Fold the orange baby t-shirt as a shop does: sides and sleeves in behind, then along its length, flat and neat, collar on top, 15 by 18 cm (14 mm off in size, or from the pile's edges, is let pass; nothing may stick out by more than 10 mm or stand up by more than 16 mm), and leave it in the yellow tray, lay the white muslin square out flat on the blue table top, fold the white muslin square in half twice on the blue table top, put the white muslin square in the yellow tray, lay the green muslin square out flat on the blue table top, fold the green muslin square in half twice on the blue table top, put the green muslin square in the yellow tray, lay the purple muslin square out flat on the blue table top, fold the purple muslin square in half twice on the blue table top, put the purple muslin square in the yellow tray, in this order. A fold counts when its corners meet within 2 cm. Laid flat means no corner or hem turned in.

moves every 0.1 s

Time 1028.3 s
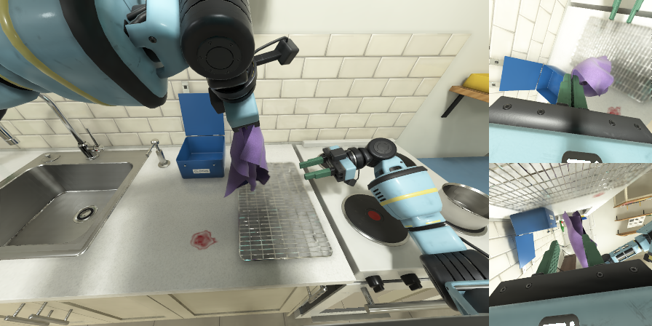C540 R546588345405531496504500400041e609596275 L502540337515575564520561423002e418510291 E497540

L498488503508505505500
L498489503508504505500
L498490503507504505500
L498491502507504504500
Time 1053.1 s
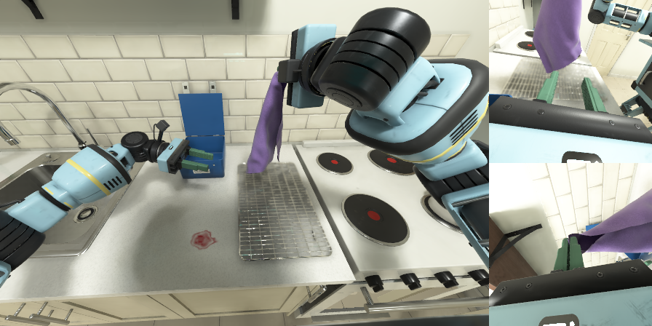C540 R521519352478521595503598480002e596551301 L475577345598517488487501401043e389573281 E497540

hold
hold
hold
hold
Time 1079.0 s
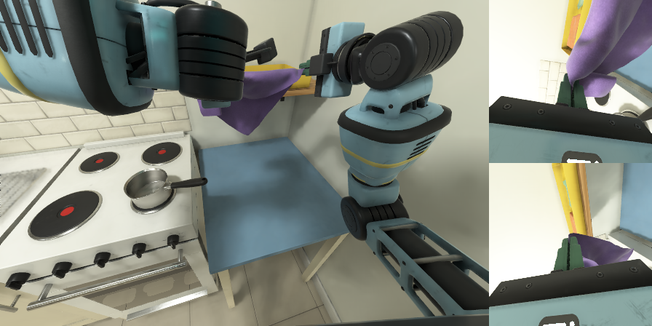C540 R535519362472524593505597477002e572580301 L482519351482524595505597477002e418500285 E497540

B501477497
B501478497
B501480498
B502482498
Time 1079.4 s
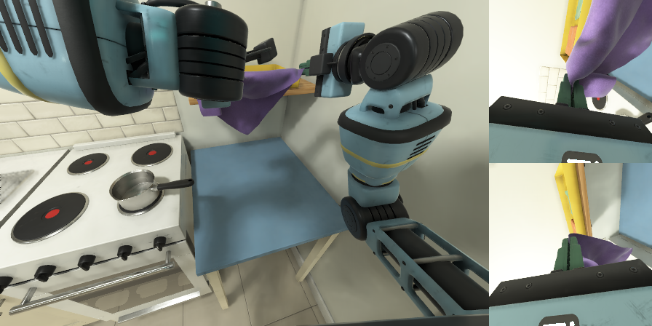C540 R535519362472524593505597477002e570580301 L482519351482524595505597477002e416500285 E497540

B501483498
B501485498
B501486498
B501488498
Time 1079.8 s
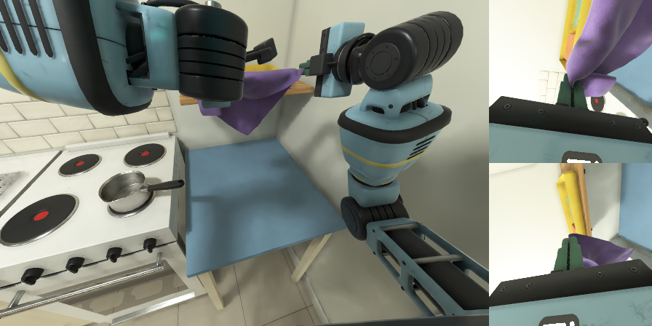C540 R535519362472524593505597477002e571580301 L482519351482524595505597477002e416500285 E497540

B501490499
B501491499
B500493499
B500495499
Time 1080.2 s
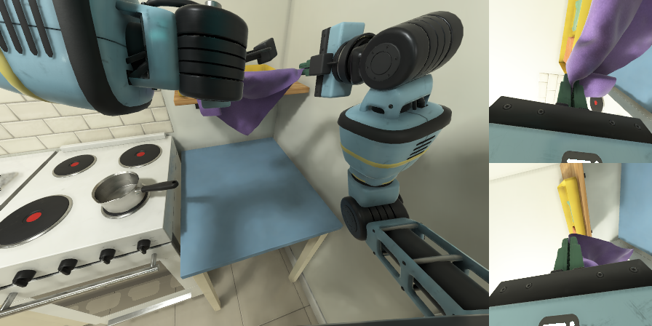C540 R535519362472524593505597477002e571580301 L482519351482524595505597477002e416500285 E497540

B500496500
hold
hold
hold
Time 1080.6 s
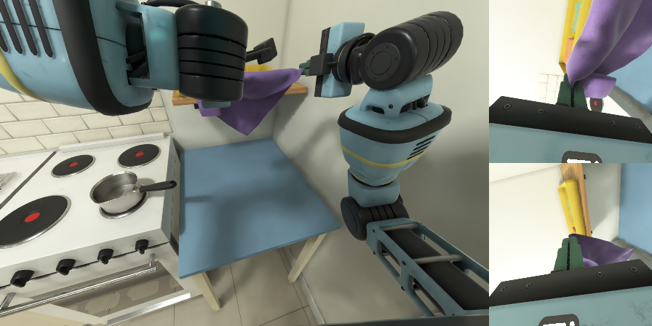C540 R535519362472524593505597477002e570580301 L482519351482524595505597477002e416500285 E497540

hold
hold
hold
hold
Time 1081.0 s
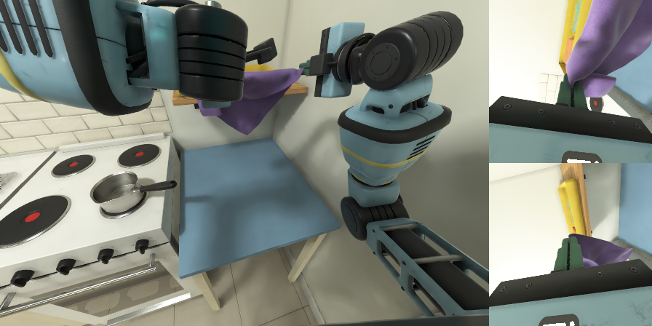C540 R535519362472524593505597477002e571580301 L482519351482524595505597477002e416500285 E497540

hold
hold
hold
hold
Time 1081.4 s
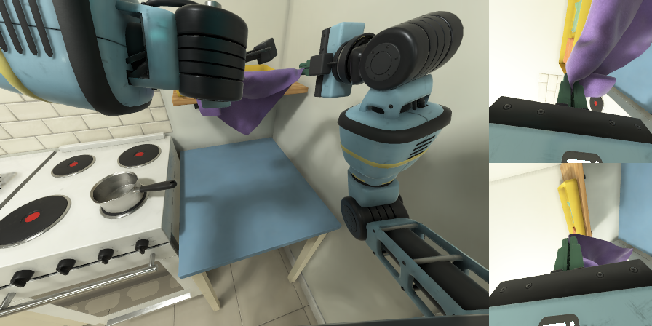C540 R535519362472524593505597477002e571580301 L482519351482524595505597477002e416500285 E497540

hold
hold
hold
R498504501499499500500 L499506499499499499500
R497509501498499499500 L499512498498498498500
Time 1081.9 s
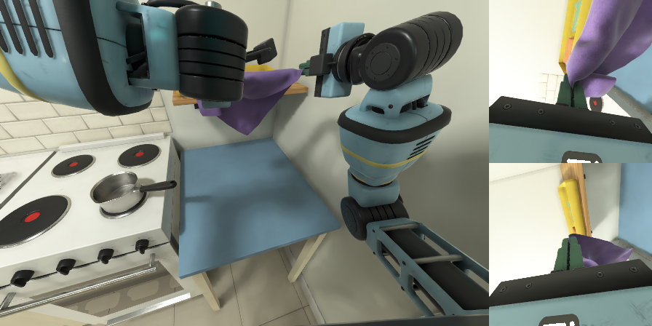C540 R535519362472524593505597476002e571580301 L482519351482524595506597477002e416500285 E497540

R495512502498498499500 L498517497498498497500
R495514502497498499500 L497520496498497496500
R494516502496498499500 L497522495497497496500
R493517502496497499500 L498525495497497495500
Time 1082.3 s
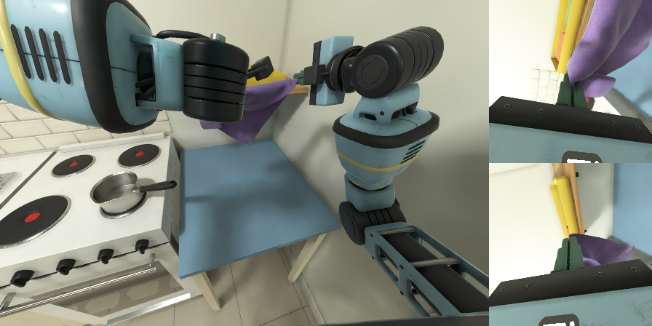C540 R533525363470529591508596472002e570583300 L481528350480529594512596473002e416504287 E497540

R492519502496497498500 L497527495497496494500e499510506
R491521503496497498500 L496530495496496494500e501510506
R491522503496496498500 L496531494495496494500
R491523502495496498500 L497533493495496494500
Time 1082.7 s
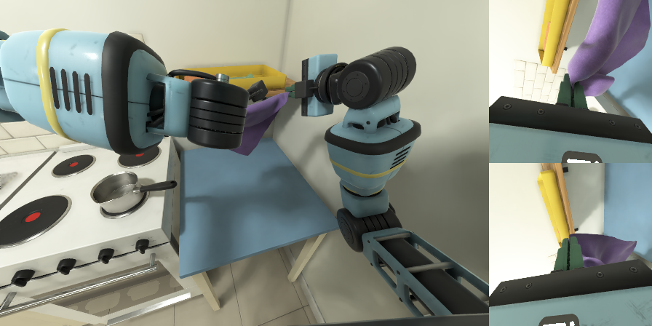C540 R529534365466535587512594467002e570587298 L479541348478536591522592469002e416509290 E497540

R491526503494496498500 L496536493495495493500
R490525503495496498500 L496536493496495493500
R489525503495496498500 L496537493495495493500
R489526503494496498500 L496537493495495493500e500518507
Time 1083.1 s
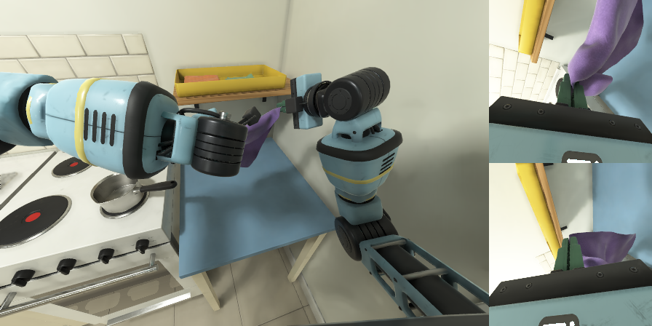C540 R525545366462542582517591461002e569591295 L478556345475544586534587465002e416518294 E497540

R490526503494496498500 L496537492495495492500e499518506
R490527503495496498500 L497538492495495492500e499520506
R490525503495496498500 L496536493495495493500
R490526503494496498500 L496537493495495493500
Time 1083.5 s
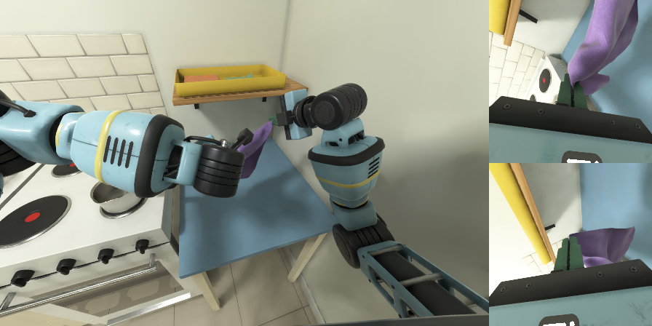C540 R521556367459550576522587455002e568595293 L476572342475553581546580462002e415526297 E497540

R490525502495496498500e501505497 L496536493495495493500
R491524502495496498500 L497534493496495493500
R492522502495497498500 L498531493496496494500
R492520502496497498500 L497530493496496494500
